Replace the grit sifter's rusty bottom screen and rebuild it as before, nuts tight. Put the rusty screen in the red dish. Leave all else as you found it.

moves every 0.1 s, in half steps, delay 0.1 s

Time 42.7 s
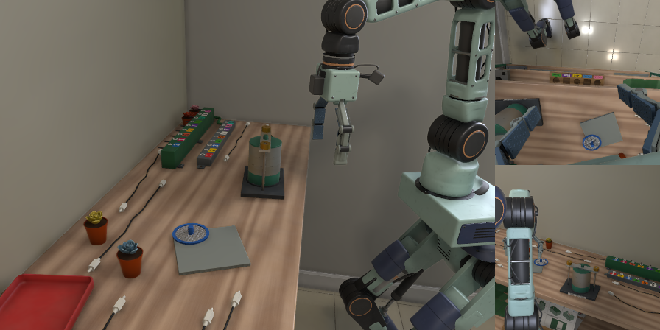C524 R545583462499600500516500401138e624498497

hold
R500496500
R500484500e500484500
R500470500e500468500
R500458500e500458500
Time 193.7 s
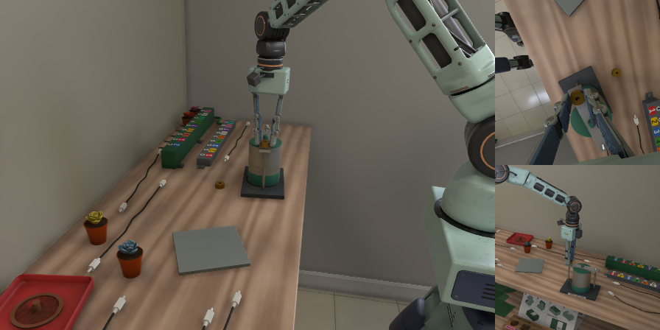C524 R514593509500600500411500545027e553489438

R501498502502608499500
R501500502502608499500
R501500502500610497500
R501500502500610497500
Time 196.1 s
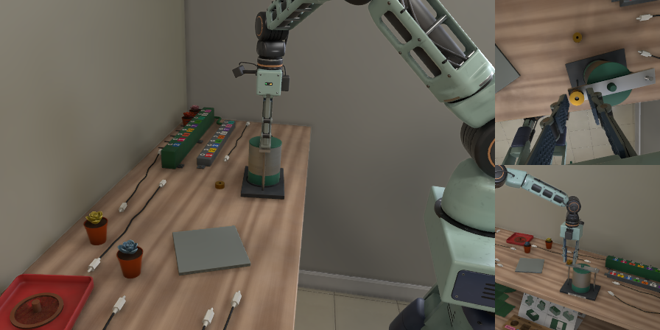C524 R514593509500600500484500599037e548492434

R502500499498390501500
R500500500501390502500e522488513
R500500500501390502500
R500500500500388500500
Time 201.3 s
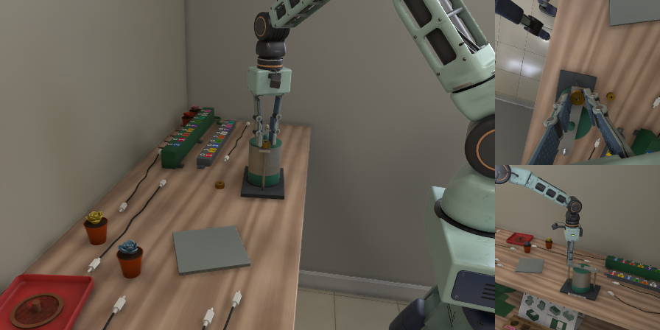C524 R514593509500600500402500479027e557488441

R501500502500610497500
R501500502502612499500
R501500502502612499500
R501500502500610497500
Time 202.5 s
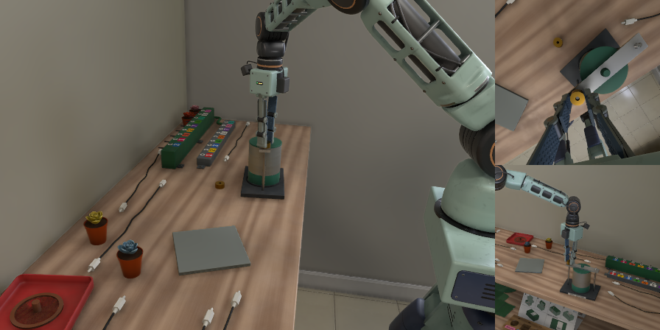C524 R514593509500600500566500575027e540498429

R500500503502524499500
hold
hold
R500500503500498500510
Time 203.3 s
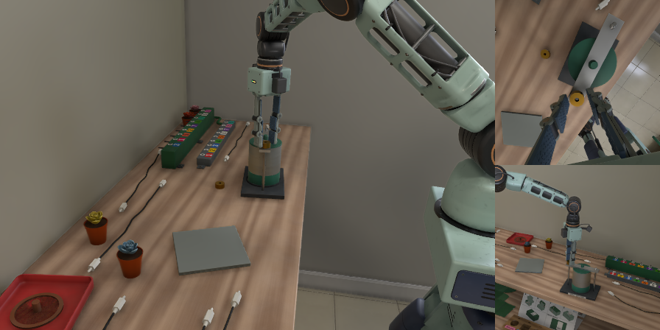C524 R514593509500600500579500561037e540499429

R500502497500454500500
R500500500500412500500
R501498502501394502500
R500500500501388502500
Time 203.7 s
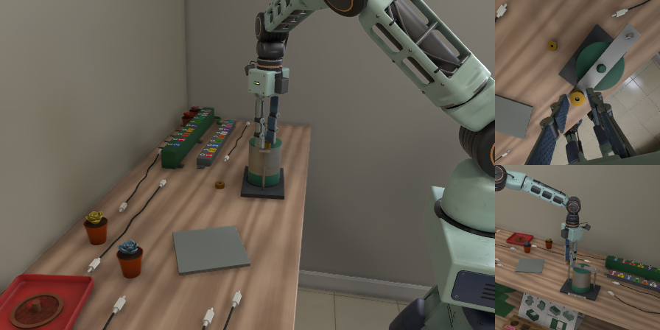C524 R514594509500600500545500589037e544496431

R500500500500388500500
R500500500500388500500
R500498500498390501500
R502500499498390501500e521486516
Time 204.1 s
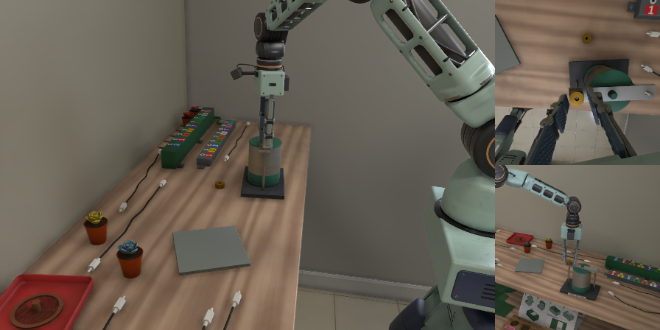C524 R514594509500600500464500593037e550491436

R500500500501388502500
R500500500500390500500
R500498500500388500500
R500500500498390501500
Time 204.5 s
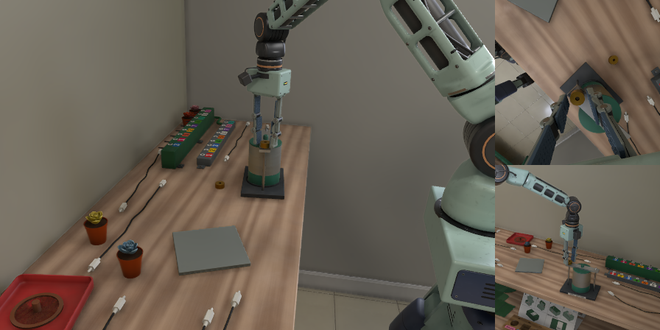C524 R514593509501600500407500536037e554489439

R499500498498388501500
R500500500500388500500
R500500500501388502500
R500500500498390501500
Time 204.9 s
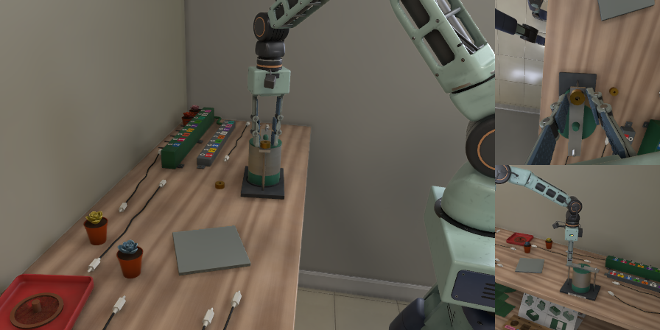C524 R514594509500600500411501455037e559487444

R500500500498388501500
R500500500500390500500
R502500499500388500500
R502500499498390501500
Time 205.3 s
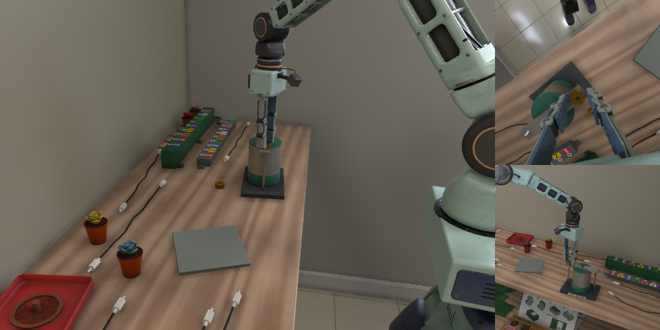C524 R514594509500600500474500403037e564486448

R500500500498388501500
R498498501501388502500
R500498500501390502500
R500500500500390500500e513500513
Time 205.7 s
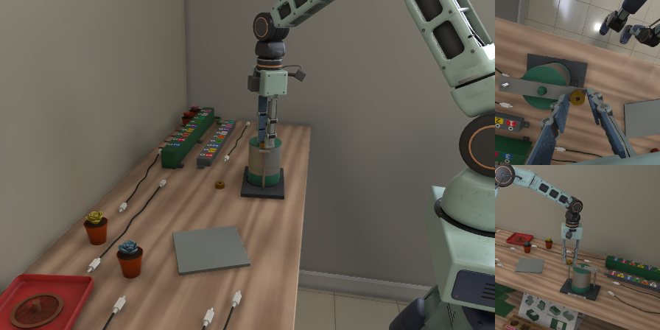C524 R513593509500600500554500416037e568485452

R500502500500388500500
R500502500498390501500
R502500499498388501500
R500500500500390500500
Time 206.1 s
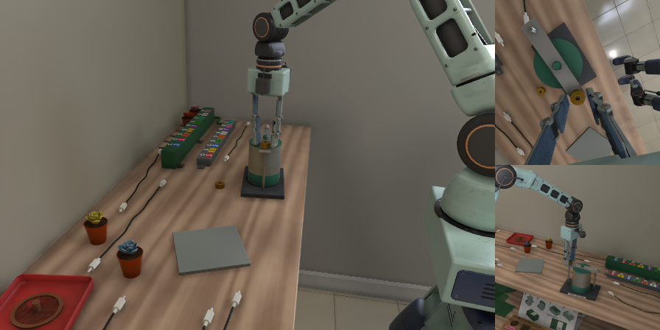C524 R514594509500600500599500484037e572486455

R500500500500386500500
R500498500498396501500
R501498502500436503500
R500500500501476502500
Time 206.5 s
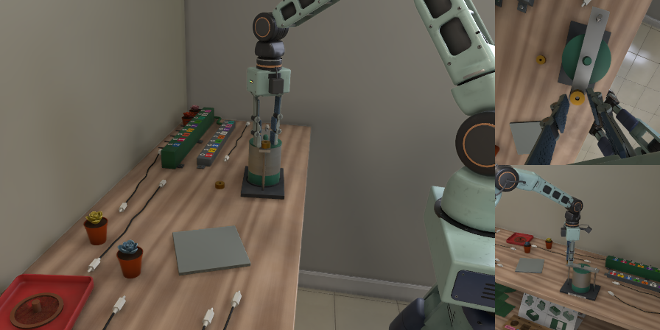C524 R514593509500600500582500557037e575486459

hold
R500500500500502500481
hold
R500500500
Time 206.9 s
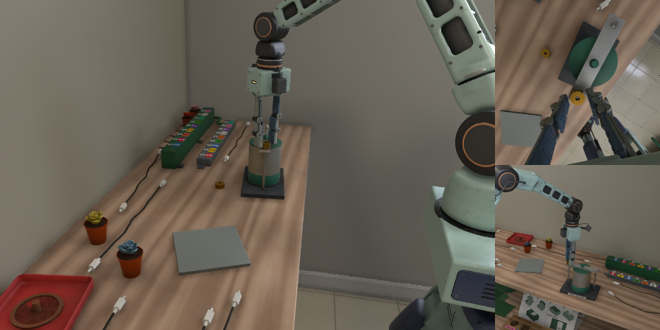C524 R514593509500600501579500561029e575486459

hold
hold
hold
R500500500500508500500
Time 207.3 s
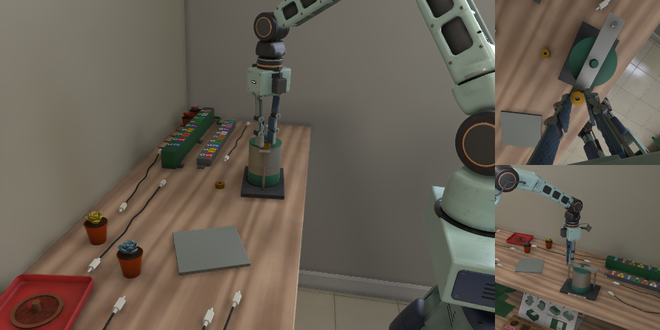C524 R514593509500600500579500561027e575486459

R500500500499546498500
R500500500499588498500
R500500500500608500500
R500500500502610499500
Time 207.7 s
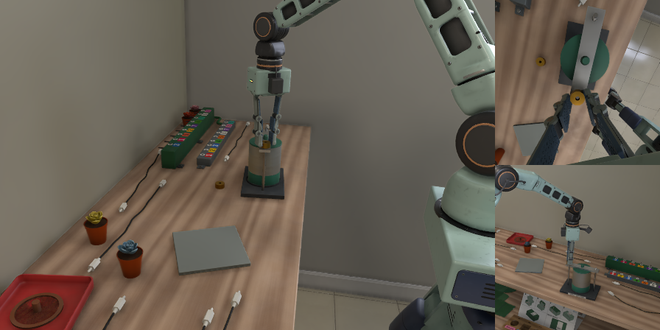C524 R514593509500600500598500521027e573486456

R500502500500612497500
R500502500500612497500
R500502500500610497500
R500502500499610498500
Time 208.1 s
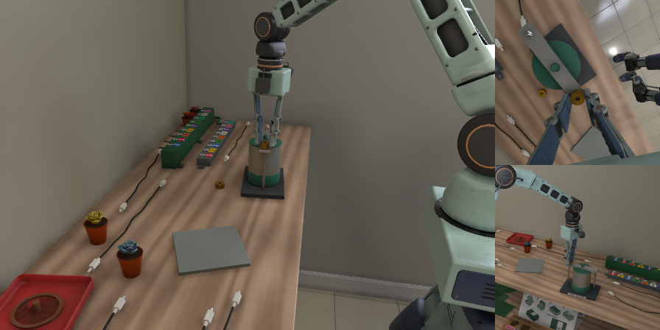C524 R514593509500600500581500441027e569485452

R500502500499610498500
R500502500500612497500
R500502500500612497500e474506478
R500502500499610498500
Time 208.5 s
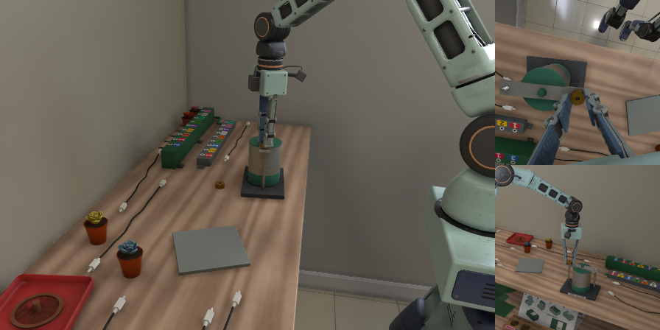C524 R514593509500600501510501401027e565486448

R500502500499610498500
R500502500499610498500
R500502500500612500500
R500502500500612500500
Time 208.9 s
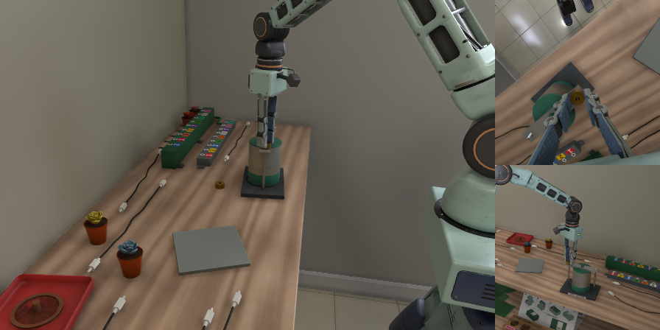C524 R514593509500600500433500425027e560487444

R500502500500612500500
R500502500499610498500
R501502502499612498500
R501502502502610499500
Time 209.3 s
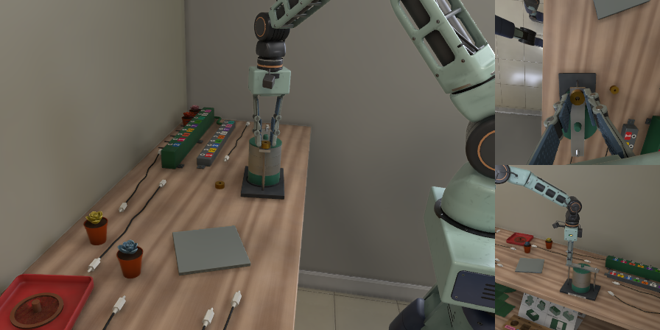C524 R514594509500600500400500501027e556488441

R501502502502610499500
R501502502500612497500e468516477
R501502502499610498500
R501502502500612497500
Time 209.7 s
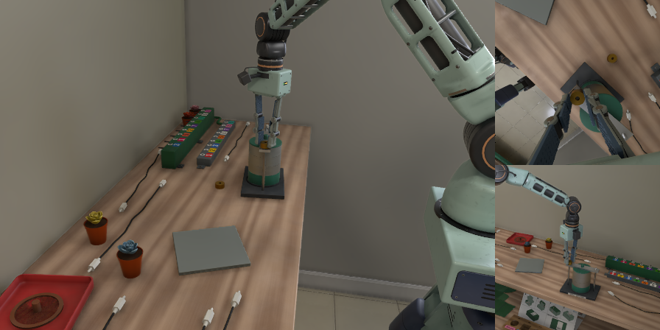C524 R514594509499600500433500574027e550491436

R501502502500612497500
R500502503499610498500
R500502503499612498500
R500502503499612498500
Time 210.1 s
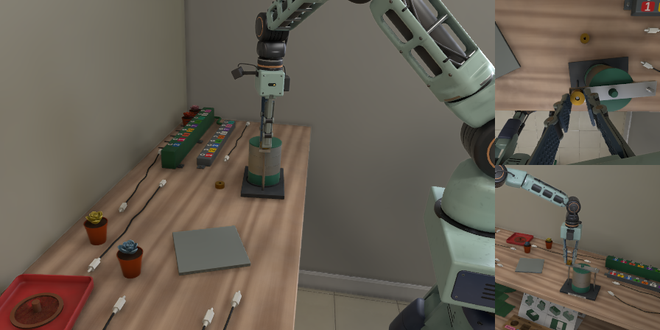C524 R514594509499600500510500600027e545495432

R500502503500612497500
R500502503502604499500
R500502503502566499500e480518485
hold
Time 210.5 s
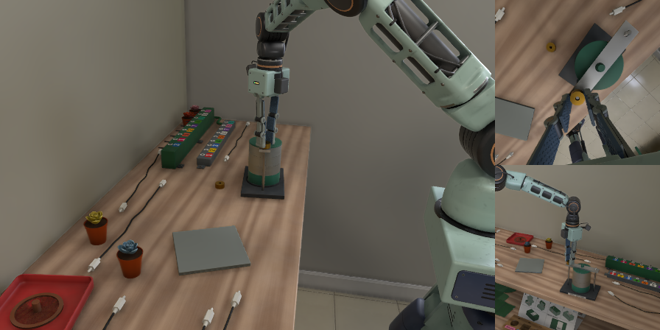C524 R514594509500600500577500564027e540499429

hold
R500502503500500500500
hold
hold
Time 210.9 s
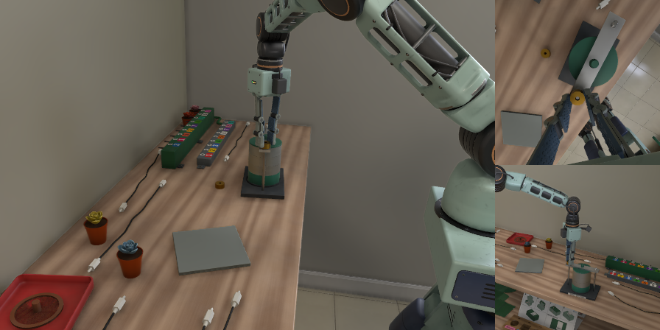C524 R514594509500600500580500560027e540499429

R500502503502498499510
hold
hold
R500500500
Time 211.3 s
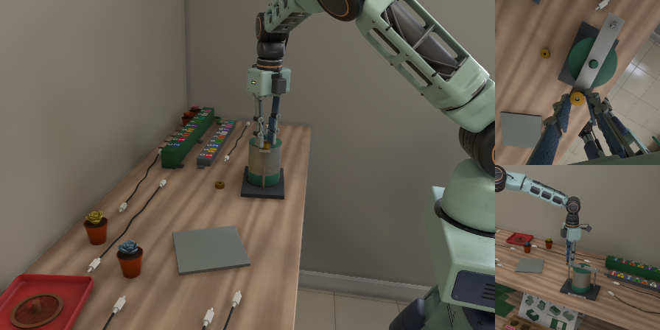C524 R514594509500600500580499561037e539499429

R500500497500492500500
R499500498498454501500
R500500500498412501500
R501498502501392502500
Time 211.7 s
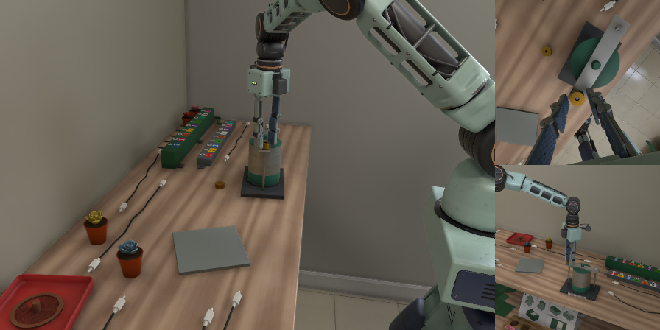C524 R513594509500600500563500577037e542497431

R500500500501388502500
R500500500500388500500
R500500500500388500500
R500500500500388500500
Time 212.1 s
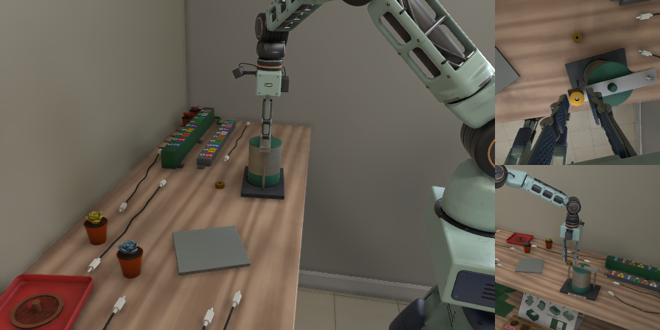C524 R514594509500600500484500599037e548492435

R502500499500390500500
R500498500498390501500e521488516
R500500500498388501500
R500500500500388500500
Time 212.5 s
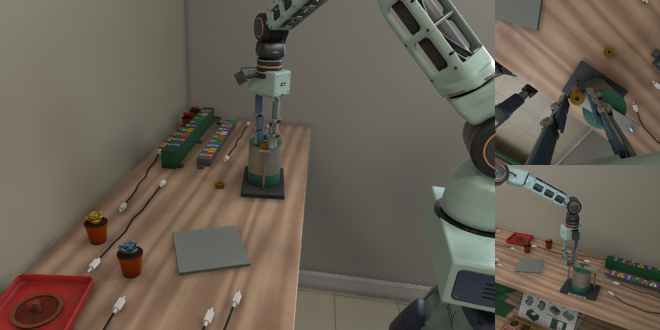C524 R514594509500600500416500554037e553489439

R500500500500390500500
R500500500498390501500
R500500500498390501500
R500500500501388502500
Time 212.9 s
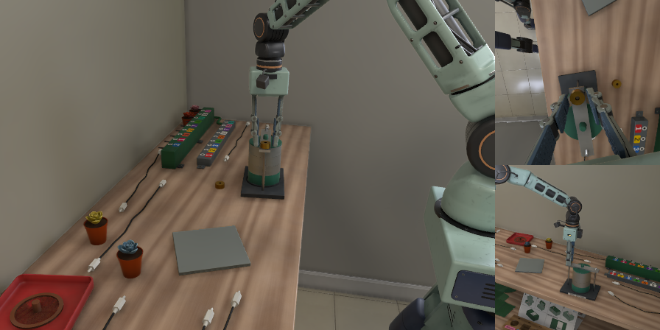C524 R514594509500600500403500475037e558487443

R499498498501388502500
R500498500498388501500
R500500500498388501500
R500502500500388500500
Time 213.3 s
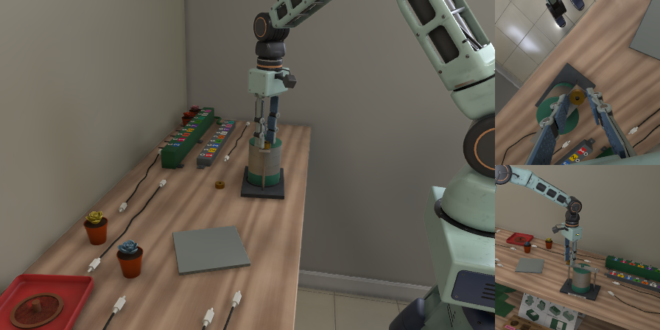C524 R514594509500600500454500411037e563486447

R502500499500388500500
R500500500500388500500
R501500502500388500500
R500500500500388500500
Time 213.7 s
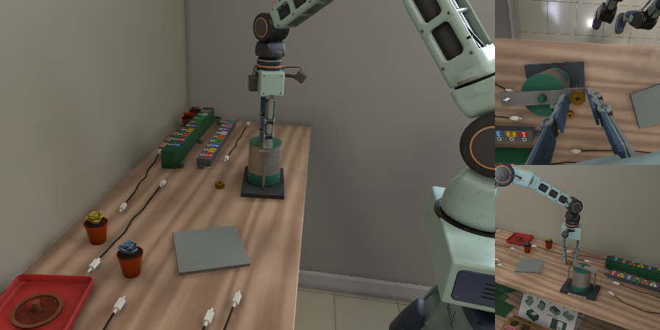C524 R514594509500600500536500407037e567486451

R500500500498390501500
R500500500498390501500
R500500500500390503500e515500511
R500500500500390503500
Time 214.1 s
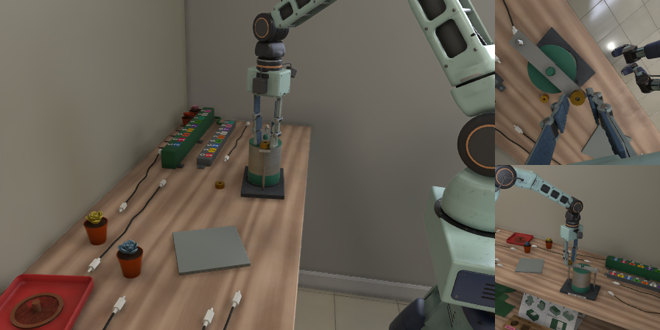C524 R514594509500600500593500464037e571486454

R500498500500390500500
R500500500500390500500
R500500500500396500500
R502500499500436500500
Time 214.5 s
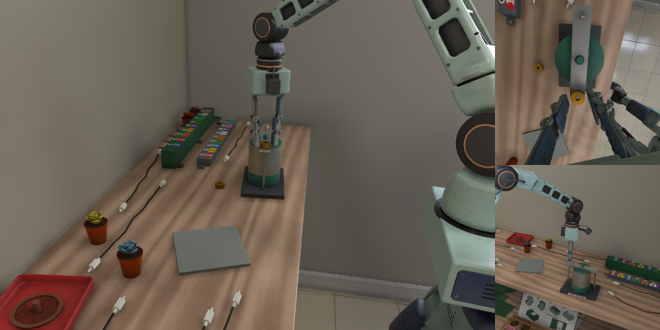C524 R514594509500600500589500545037e574486458

R500500500498478501500
hold
R500500500500500500481
R499500498
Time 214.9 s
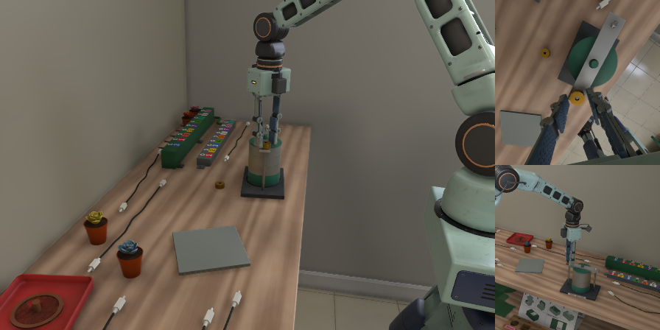C524 R514594509500600500579500561037e575486459

hold
hold
hold
hold
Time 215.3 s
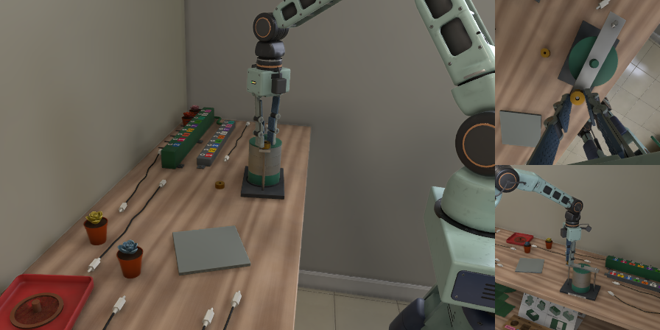C524 R514594509500600500579500561027e575486459

R500500500500508500500
R500500500500546500500
R500500500500588500500
R500500500500608500500
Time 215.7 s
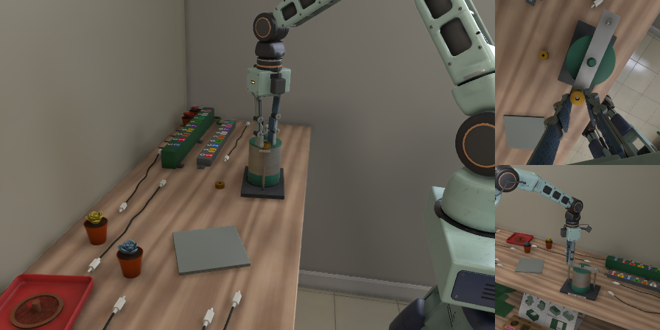C524 R514594509500600500591500541027e573486457

R500500500502612499500
R500502500502612499500
R500502500502612499500
R500502500499610498500
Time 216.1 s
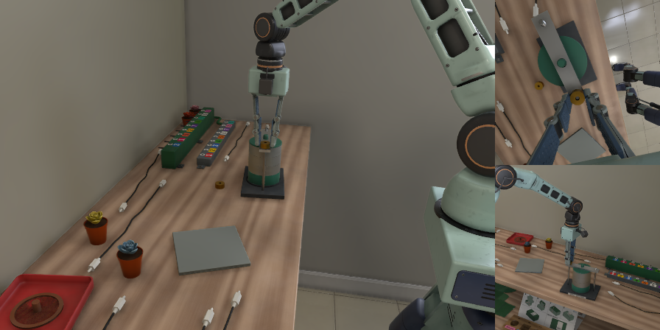C524 R514594509500600500591500459027e570485453

R500502500499610498500
R500502500499612498500
R500502500500614497500
R500502500499612498500
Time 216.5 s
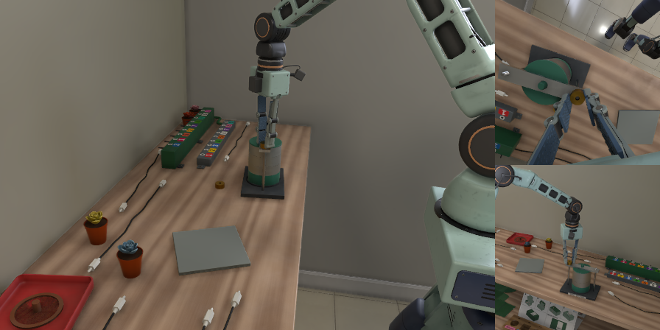C524 R514594509499600500531501405027e566486449

R500502500499610498500
R500502500499612498500
R500502500499612498500
R500502500499612498500
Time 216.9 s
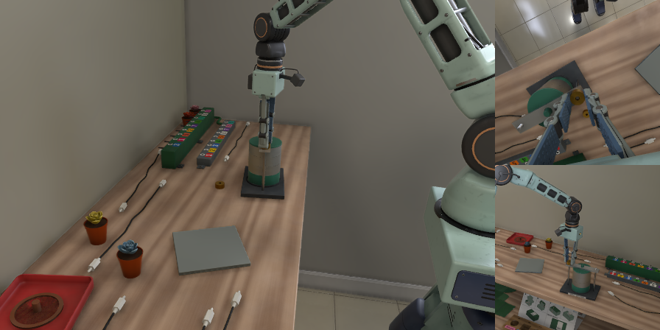C524 R514594509500600500450500413027e562486446

R500502500499612498500e475508479
R500502500500610500500
R500502500500610500500
R500502500500612500500
